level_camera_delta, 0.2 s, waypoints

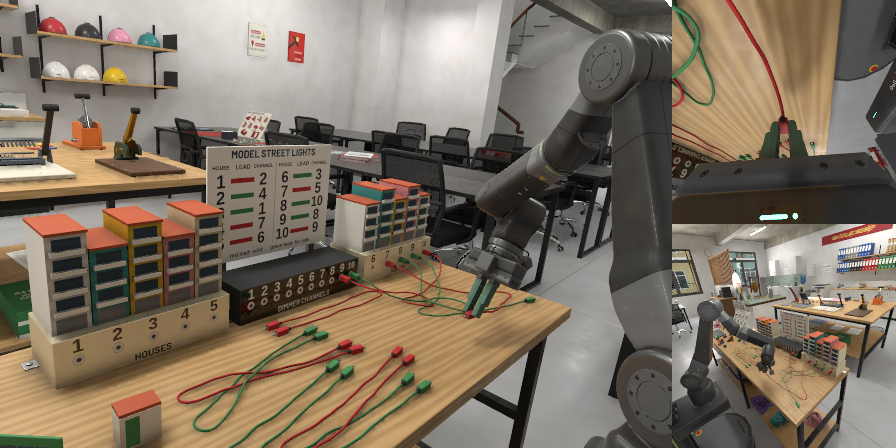R 314 395 872, -40 87 -29, 58 0 -81, 12. Base. Camera 466, 2 26 97, 100 -8 0

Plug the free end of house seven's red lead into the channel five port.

R446475507500530500488 B500500500
